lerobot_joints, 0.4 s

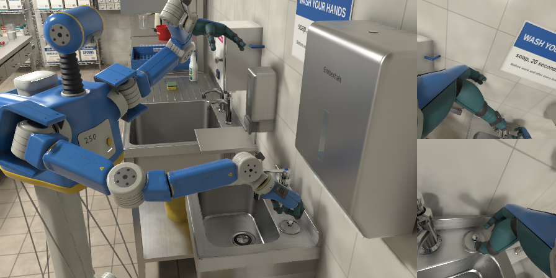R joints 75 16 -48 48 49 -57 55, 780 48 1036, 3 37 -93, 100 -8 0, 23, tips 16 21 124, 15 73 125, 6 44 74. L joints 91 96 -32 124 79 -93 131, 488 262 1463, 72 -46 -51, -51 -86 5, 96, tips 15 12 123, 21 -106 124, 4 -106 125. Torso joints 661. Base. Camera 959 -894 1734, -38 82 -44, 91 42 0
{"right_j1.pos": 74.8, "right_j2.pos": 16.3, "right_j3.pos": -47.9, "right_j4.pos": 48.2, "right_j5.pos": 48.6, "right_j6.pos": -57.4, "right_j7.pos": 54.7, "right_grip.pos": 24, "right_thumb_x.pos": 15.7, "right_thumb_y.pos": 20.8, "right_thumb_z.pos": 124.0, "right_index_x.pos": 15.3, "right_index_y.pos": 73.3, "right_index_z.pos": 125.2, "right_middle_x.pos": 6.2, "right_middle_y.pos": 43.6, "right_middle_z.pos": 74.0, "left_j1.pos": 91.2, "left_j2.pos": 95.8, "left_j3.pos": -32.4, "left_j4.pos": 123.6, "left_j5.pos": 79.3, "left_j6.pos": -93.2, "left_j7.pos": 131.3, "left_grip.pos": 100, "left_thumb_x.pos": 15.1, "left_thumb_y.pos": 11.9, "left_thumb_z.pos": 123.1, "left_index_x.pos": 21.2, "left_index_y.pos": -105.6, "left_index_z.pos": 124.3, "left_middle_x.pos": 4.1, "left_middle_y.pos": -106.1, "left_middle_z.pos": 125.3, "t1.pos": 661.2, "forward.pos": 0.0, "left.pos": 0.0, "turn_left.pos": 0.0}

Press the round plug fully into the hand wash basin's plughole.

{"right_j1.pos": 74.3, "right_j2.pos": 11.7, "right_j3.pos": -48.5, "right_j4.pos": 40.8, "right_j5.pos": 47.4, "right_j6.pos": -52.2, "right_j7.pos": 53.1, "right_grip.pos": 14, "right_thumb_x.pos": 15.7, "right_thumb_y.pos": 25.2, "right_thumb_z.pos": 123.5, "right_index_x.pos": 15.4, "right_index_y.pos": 68.0, "right_index_z.pos": 124.6, "right_middle_x.pos": 6.2, "right_middle_y.pos": 43.6, "right_middle_z.pos": 74.2, "left_j1.pos": 91.3, "left_j2.pos": 95.6, "left_j3.pos": -32.4, "left_j4.pos": 123.6, "left_j5.pos": 79.3, "left_j6.pos": -93.4, "left_j7.pos": 131.4, "left_grip.pos": 100, "left_thumb_x.pos": 15.1, "left_thumb_y.pos": 11.9, "left_thumb_z.pos": 123.1, "left_index_x.pos": 21.2, "left_index_y.pos": -105.6, "left_index_z.pos": 124.3, "left_middle_x.pos": 4.1, "left_middle_y.pos": -106.1, "left_middle_z.pos": 125.3, "t1.pos": 661.3, "forward.pos": 0.1, "left.pos": 0.2, "turn_left.pos": 0.0}
